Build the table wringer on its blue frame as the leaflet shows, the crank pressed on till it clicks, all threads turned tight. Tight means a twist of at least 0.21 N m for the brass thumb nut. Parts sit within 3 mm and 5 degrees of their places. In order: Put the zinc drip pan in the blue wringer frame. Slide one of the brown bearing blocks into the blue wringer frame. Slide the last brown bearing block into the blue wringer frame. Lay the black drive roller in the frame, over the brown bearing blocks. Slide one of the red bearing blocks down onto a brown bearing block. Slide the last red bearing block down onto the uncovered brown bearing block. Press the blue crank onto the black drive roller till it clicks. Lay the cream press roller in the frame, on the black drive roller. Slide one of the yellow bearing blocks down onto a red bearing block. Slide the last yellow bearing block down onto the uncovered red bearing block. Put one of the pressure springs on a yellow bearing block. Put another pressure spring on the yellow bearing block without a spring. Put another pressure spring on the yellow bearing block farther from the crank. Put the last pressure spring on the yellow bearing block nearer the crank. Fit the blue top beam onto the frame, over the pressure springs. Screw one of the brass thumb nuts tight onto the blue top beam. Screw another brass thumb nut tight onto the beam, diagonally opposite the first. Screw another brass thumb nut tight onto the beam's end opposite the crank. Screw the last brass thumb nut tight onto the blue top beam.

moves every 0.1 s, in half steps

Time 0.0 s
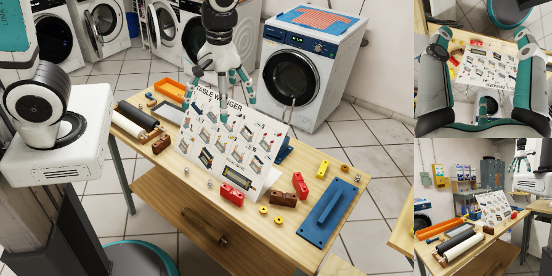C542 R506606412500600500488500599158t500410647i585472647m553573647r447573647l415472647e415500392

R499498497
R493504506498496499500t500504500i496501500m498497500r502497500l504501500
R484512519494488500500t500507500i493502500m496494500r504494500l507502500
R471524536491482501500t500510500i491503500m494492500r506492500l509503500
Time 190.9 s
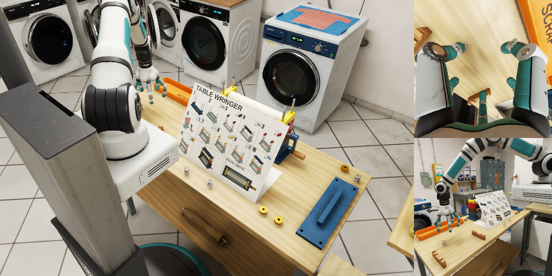C542 R428695549501600499574499433110t500437646i560481647m537551647r463551647l440480647e437562473

R419554516503510501500
R438540511503508501500
R456526506
R475514504501502502500
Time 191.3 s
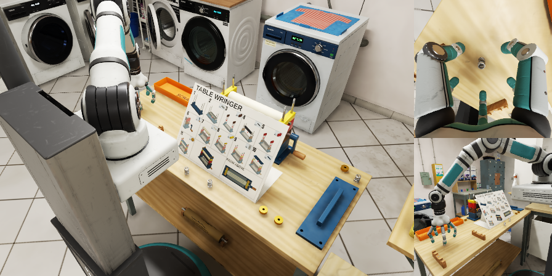C542 R416703552501600500571499430110t500437646i560481647m537551647r463551647l440480647e429572476

hold
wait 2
R501498497
Rt500502500i498500500m499498500r501499500l501501500
Rt500505500i495501500m497496500r503496500l505502500
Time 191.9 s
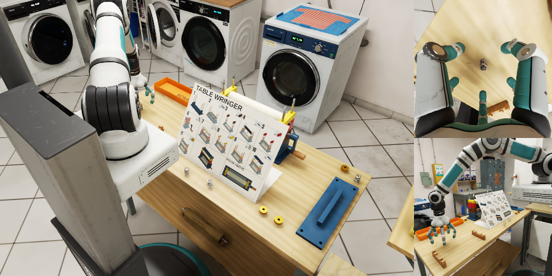C542 R415704552500600500571500429110t500437646i560481647m537551647r463551647l440480647e428573477

R501496497t500508500i492502500m495493500r505493500l508503500
Rt500510500i490503500m494491500r507491500l510503500
Rt500511500i489504500m493491500r507490500l511503500
Rt500512500i489504500m493491500r507490500l511504500
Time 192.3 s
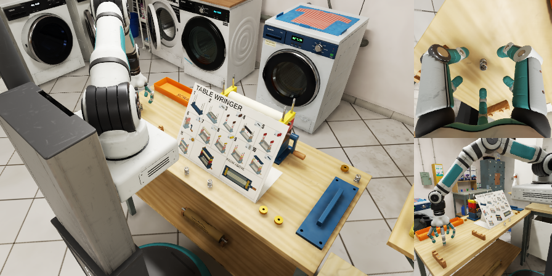C542 R415704552500600500571500429088t500448646i550484647m531542647r469542647l450484647e429573477

Rt500511500i489504500m493490500r507490500l511504500
Rt500511500i489504500m493490500r507491500l511504500
Rt500511500i489504500m493490500r507491500l512504500
Rt500511500i488504500m493490500r507491500l512504500
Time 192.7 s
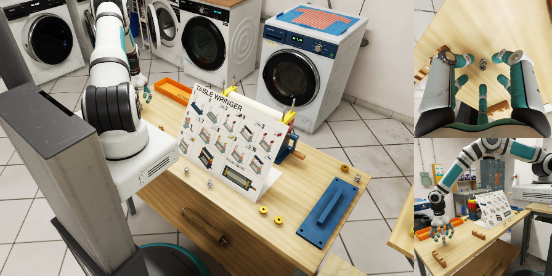C542 R415704552500600500571500429060t500462647i537488647m522531647r477531647l463488647e429573477

Rt500511500i488504500m493490500r507490500l512504500
Rt500502500i496501499m498497499r502497499l504501499
Rt500506498i491503497m495492497r505492497l509503497
Rt500502500i497501500m499498500r501498500l503501500
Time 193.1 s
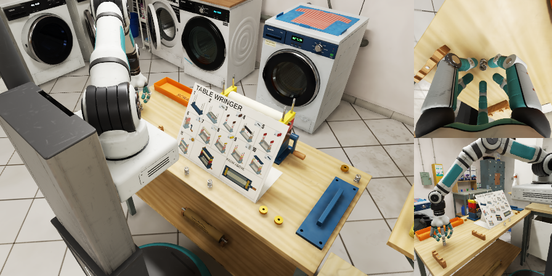C542 R415704552500600500571500429042t500471646i527491646m517523646r483523646l473491646e429573477

Rt500502500i498501500m499498500r501499500l502501500
Rt500504499i494502498m496495498r504495498l506502498
Rt500501501i500500501m500500501r501500501l500500501
Rt500503499i496501499m498497499r502497499l504501499
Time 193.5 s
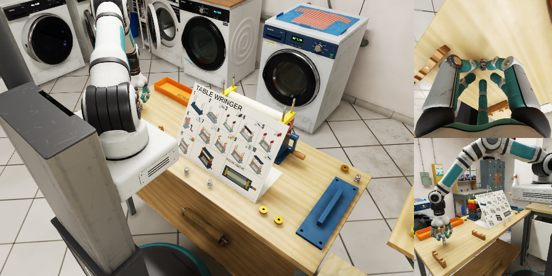C542 R415704552500600500571500429033t500475646i523493646m514519646r486519646l477493646e429573477

Rt500499501i503499502m502502502r498502502l497499502
Ri502499501m501502501l498499501
Rr499502501
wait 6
R499506498
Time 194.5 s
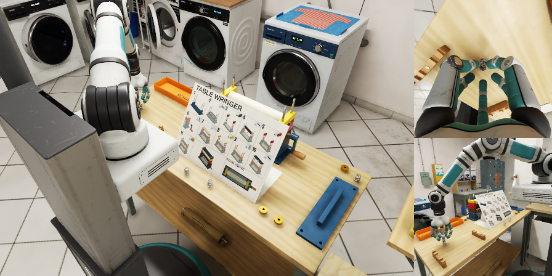C542 R415704552500600500571500429036t500474647i524492647m515521647r485521647l475492647e429573477

R501514497
R501518497
R502516499
R502516499
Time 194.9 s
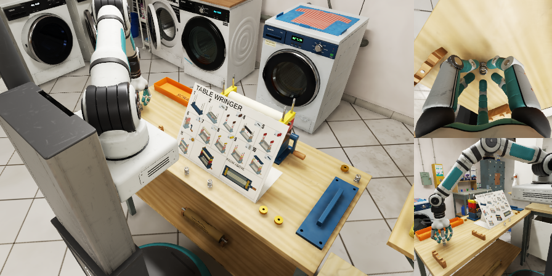C542 R416708552500600500571500429036t500474647i524492647m515521647r485521647l475492647e428576478

R501516497
R499514498
R499514498
R501516497
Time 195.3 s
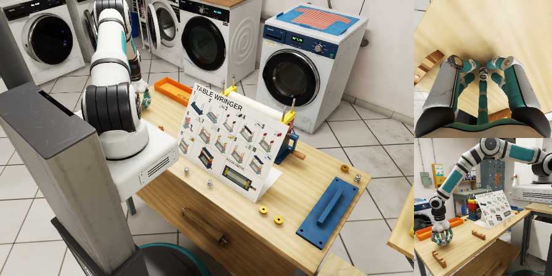C542 R415712552500600500571500429036t500474647i524492647m515521647r485521647l475492647e428579479

R501514497
R501506497
hold
R500498496
hold
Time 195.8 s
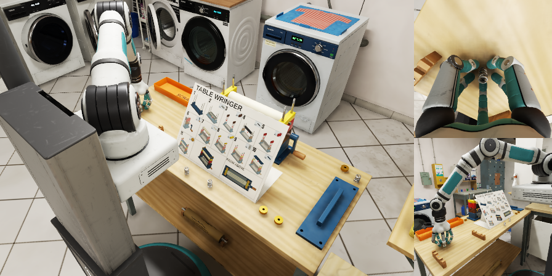C542 R416714552500600500571500429036t500474647i524492647m515521647r485521647l475492647e428580479

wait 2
Rt500503500i496501500m498497500r502497500l504501500
Rt500505500i495502500m497496500r503496500l505502500
Rt500505500i495502500m497496500r503496500l505502500
Rt500505500i494502500m497495500r503496500l506502500
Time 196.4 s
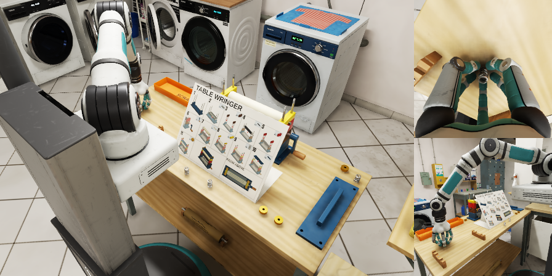C542 R416714552500600500571500429028t500479647i520493647m513518647r487518647l479493647e428580479

Rt500505500i494502500m497495500r503496500l506502500
Rt500505500i494502500m497495500r503496500l506502500
Rt500505500i494502500m496495500r503496500l506502500
Rt500505500i494502500m496495500r503495500l506502500
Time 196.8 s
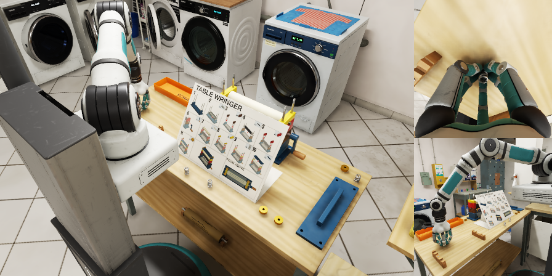C542 R416714552500600500571500429018t500484647i515495647m510513647r490514647l485495647e428580479

Rt500505500i499500499m499499499r500499499l501500499
Rt500503498i493502496m496495496r504495497l507502496
Rt500506495i487504492m493490492r507490493l513504492
Rt500510493i483506489m489485489r511486490l518506489
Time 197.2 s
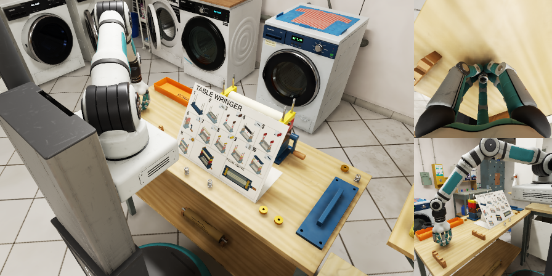C542 R416714552500600500571500429015t500486647i514495648m509513647r490513647l486495648e428580479

R501488497m490486490
R501470497
R506448495500504500500l517505490
R515426490500510500500
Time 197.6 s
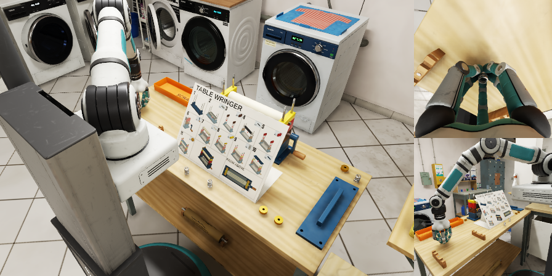C542 R416710552500600500570500429013t500487646i513495647m509512647r490512647l486496647e429576478

R536412482500522500500
R562408471500536500500
R581410464500542500500
R589414460500540500500
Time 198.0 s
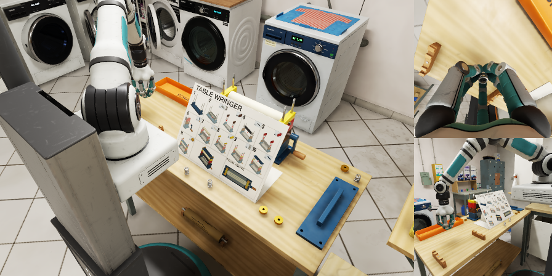C542 R426692548500600500555500416013t500487646i513495647m509512647r490512647l486496647e436558471

R595418457500534500500
R597420456499528498500
R598422458497520499500i485507491r511488491l517504490
R599424457498516501500
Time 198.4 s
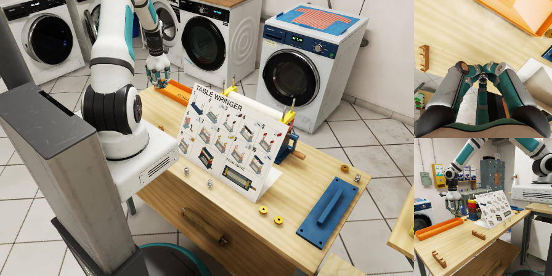C542 R449672538500600500532501405013t500487646i513495647m509512647r490512647l486496647e446543460

R601426456500512500500
R601428456499510498500
R601430456499508498500
R602430458499508498500
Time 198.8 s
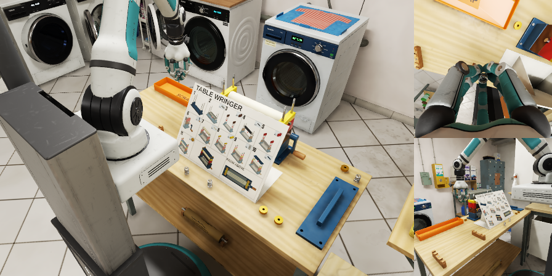C542 R471657529500600501524501403013t500487646i513495647m509512647r490512647l486496647e454533448

R606434456499512498500
R607438455497514499500
R607448455498518501500
R606462458500522500500
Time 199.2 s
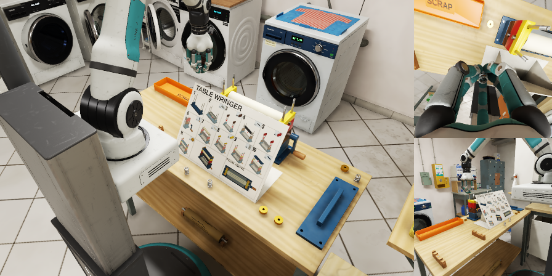C542 R492645521500600500515500401013t500487646i513495647m509512647r490512647l486496647e461528439

R600482463499526498500i485508490m490487491r512488490
R587500468499528498500
R564514477499524498500
R538522486499514498500
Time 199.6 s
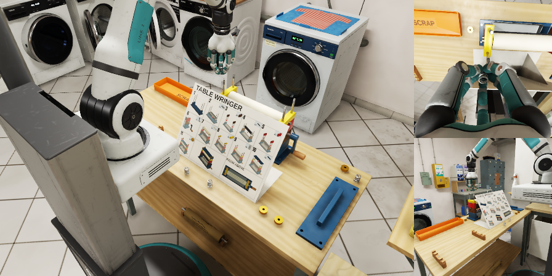C542 R514643514500600500494500400013t500487646i513495647m509512647r491512646l487496647e468529437

R515520490500506500500
R504508496
R500500496
hold
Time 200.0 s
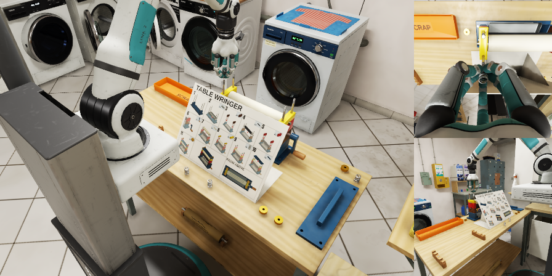C542 R516646513500600500491500400013t500487646i513495647m509512647r491512646l487496647e470531438

hold
R501502497
R501508497
R501512497
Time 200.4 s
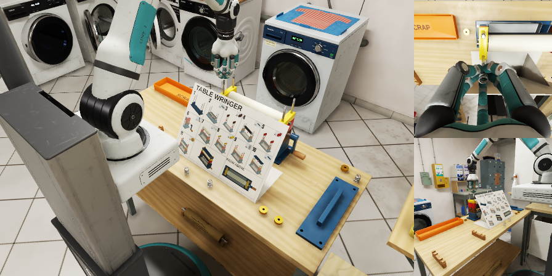C542 R516647513500600500491500400013t500487646i513495647m509512647r491512646l487496647e470531439

R499516498
R499518498
R500516496
R500508496
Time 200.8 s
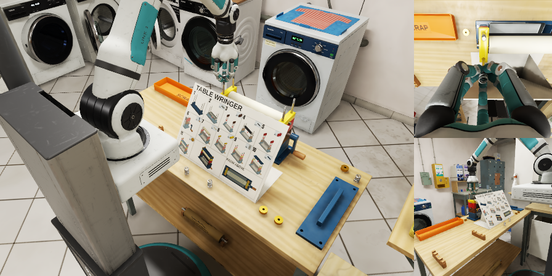C542 R516651513500600500491500400013t500487646i513495647m509512647r491512646l487496647e471532440

hold
hold
R501516497t500509495i485509490r512489490l518504489
R501538497
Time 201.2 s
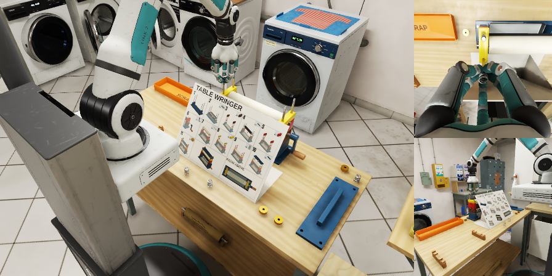C542 R516653513500600500491500400013t500487646i513496647m509512647r491512646l487496647e471533441

R501552497
R501552497
R500540496
R500524496502500499500
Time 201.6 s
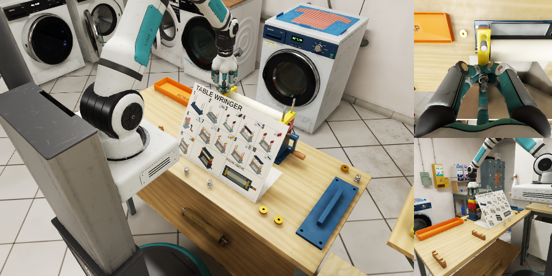C542 R516663513500600500491500400013t500487646i513496647m509512647r491513646l487496647e474537445

R498510496
R499502498
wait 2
Rt500504498i492505496m495493496r506494496l509502496
R501498497t500499500i499500500m500499500r500499500l501500500
Ri501500500m500501500r500501500l499500500
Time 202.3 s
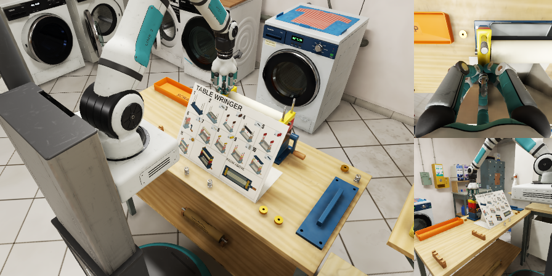C542 R516665513500600500491500400014t500486646i514496647m509512647r491513646l486496647e474537445

Rm500501500
Rt500499499i501500499m500501499r500501499l500500499
Rm501501499l499499499
Rt500495500i505499499m503504499r497504499l495498499
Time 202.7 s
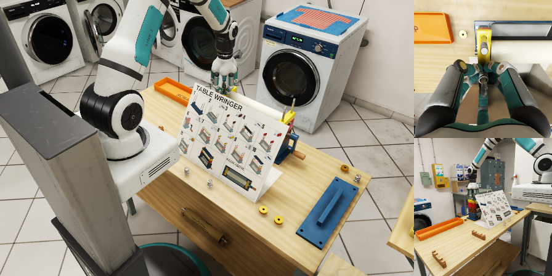C542 R516665513500600500491500400018t500484645i515495647m510515647r489515646l484495647e474538446

Rt500491501i510497500m505507500r495508500l490496500
Rt500491501i510497500r495507501l491497500
Ri506498500
Rr499501500
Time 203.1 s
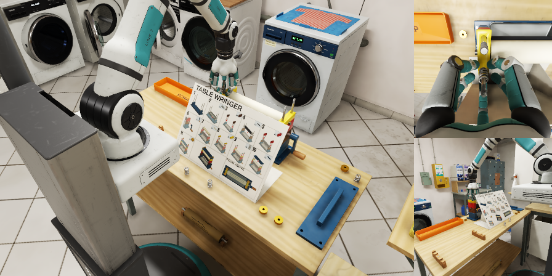C542 R516665513500600500491500400036t500475646i525492647m515521647r485522647l475492647e474538446

Rt500499500
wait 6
R500488496
R500470496
R501446497
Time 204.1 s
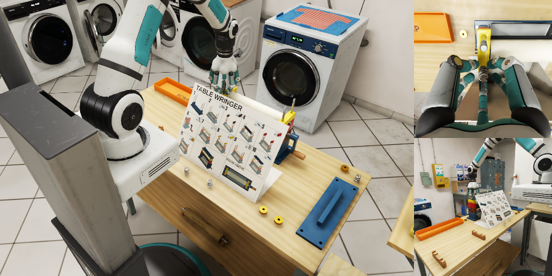C542 R516662513500600500491500400036t500474646i525492646m515521647r485521646l475492647e473536444

R501424497
R499408489500492500500
R495400476500476500500
R493410459500458500500
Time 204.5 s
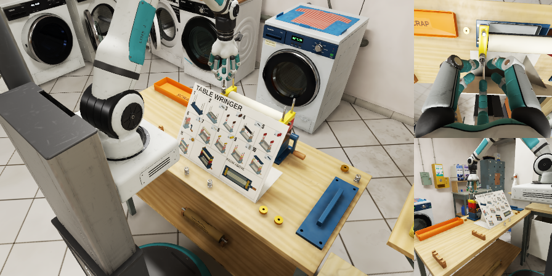C542 R515644511500600501499501400036t500474646i525492646m515521647r485521646l475492647e469529436

R492428439500442500500
R495454418498430501500
R499482395498424501500
R505510381498424501500
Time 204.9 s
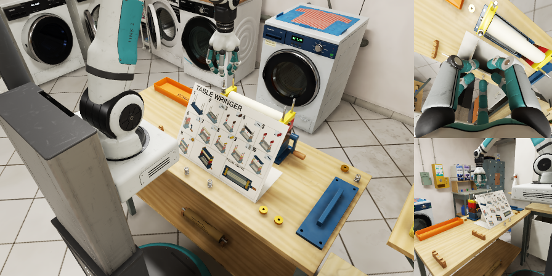C542 R514633497500600500541500409036t500474646i525492646m515521647r485521646l475492647e462521421

R509530375500428500500
R509544375500434500500
R511554378499440498500
R508562382497440499500
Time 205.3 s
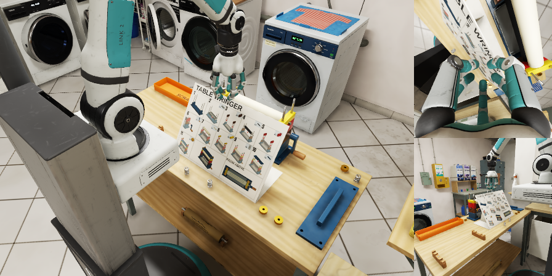C542 R516643467500600501584500445036t500474646i525492646m515521647r485521646l475492647e459517411

R503570389497438499500
R497580396500436500500
R488590405500432500500
R480600419499430498500
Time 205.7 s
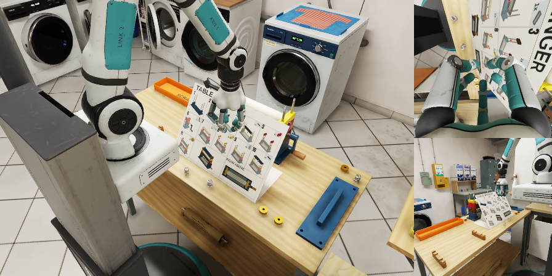C542 R516658447500600501599501484036t500474646i525492646m515521647r485521646l475492647e464518409

R473608433499430498500
R465610448497432499500
R461612462497434499500
R461602475500442500500
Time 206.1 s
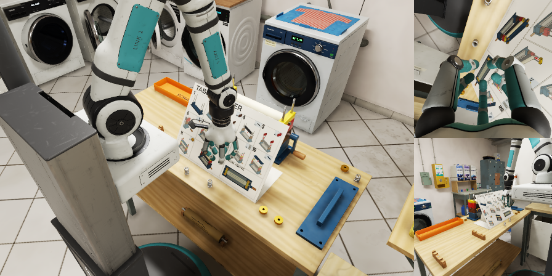C542 R508685433500600500591500541036t500474646i525492646m515521647r485521646l475492647e480526417

R463586485502452499500
R471564487502464499500
R479542490500476500500
R486528494500484500500
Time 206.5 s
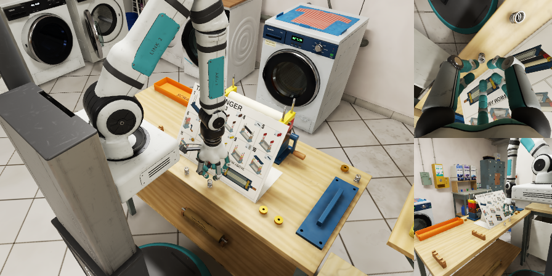C542 R503699431500600500577500564036t500474646i525492646m515521647r485521646l475492647e493536424

R487524496500486500500
R491518496500490500500
R496508497
hold
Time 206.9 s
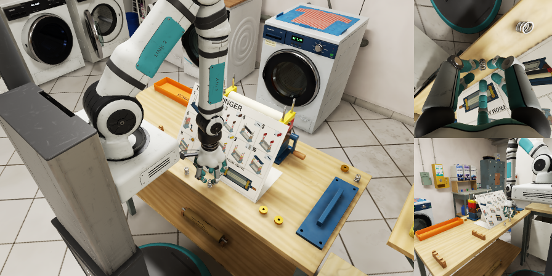C542 R501704430500600500571500570036t500474646i525492646m515521647r485521646l475492647e496540427

hold
R501510497
R500522496
R500532496
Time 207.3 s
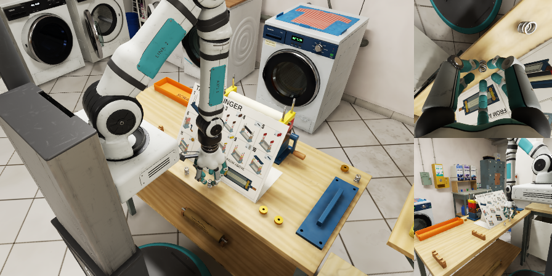C542 R500707430500600500571500570036t500474646i525492646m515521647r485521646l475492647e498542428

R500538496502498499500
R498532496
R499522498
R500510500
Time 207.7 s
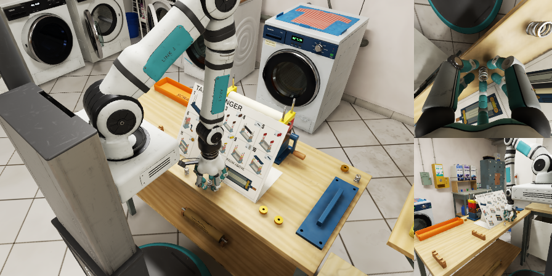C542 R501713430500600500570500571036t500474646i525492646m515521647r485521646l475492647e503549431

hold
hold
Rt500501500i499500500m499498500r500499500l502500500
Rt500505500i495501500m497495500r502497500l505501500
hold
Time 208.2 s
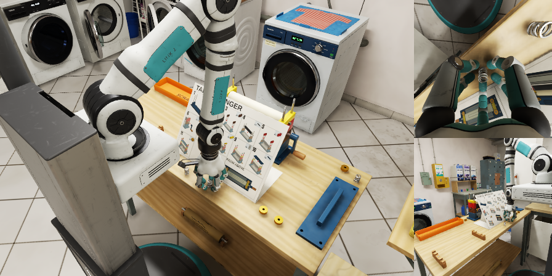C542 R501714430500600500570500571035t500475646i524492646m515520647r485521646l476492647e503550431

Rt500505500i495501500m497495499r503497500l505502500
Rt500505500i495502500m496495499r503497500l505502500
Rt500505500i495502500m497496500r502497500l505502500
Rt500505500i495502500m497496500r502496500l505502500
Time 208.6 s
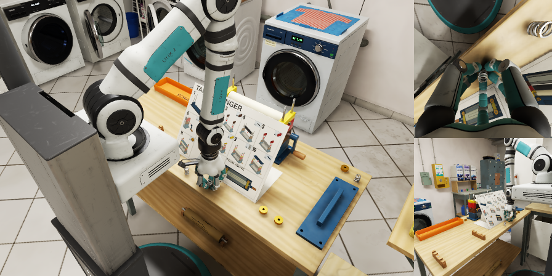C542 R501714430500600500570500571021t500482647i518494647m510514646r488517646l482494647e503549431

Rt500505500i495502500m497496500r502496500l505502500
Rt500500499i495502500m499500500r503496500l505502500
Rt500499499i494502499r503496500l501500499
Rt500502499i497501498m498497498r501499499l503501498
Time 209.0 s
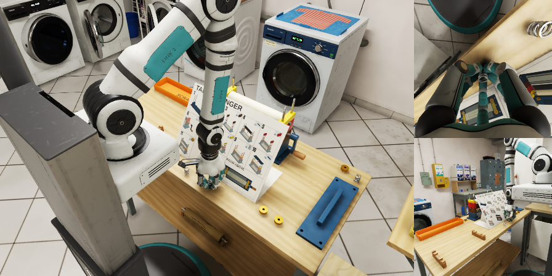C542 R501714430500600500570500571017t500484646i514496648m509514647r490514647l485495648e503549431

Rt500507498i492502495m495492495r504495496l509503495
Rt500511495i487504491m491487492r508490492l515505492
R499500498t500512494i484505490m490485490r509487491l517505490
R499496498
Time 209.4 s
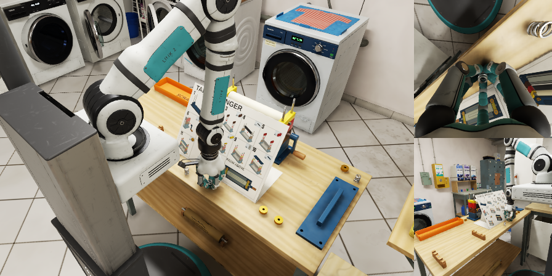C542 R501714430500600500570500571014t500486646i513495646m508512646r491513646l486496647e503550431

R499480498m491486491
R501462497i486506491r508488492l517505490
R502448499
R505444502
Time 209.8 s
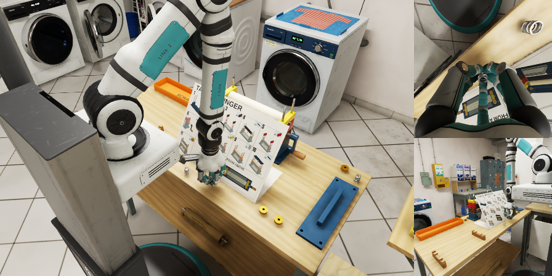C542 R501708430500600500570499571014t500486646i512496646m508512646r491513646l486496647e498542428

R507454501
R505468502
R506474504
R510468506501502502500
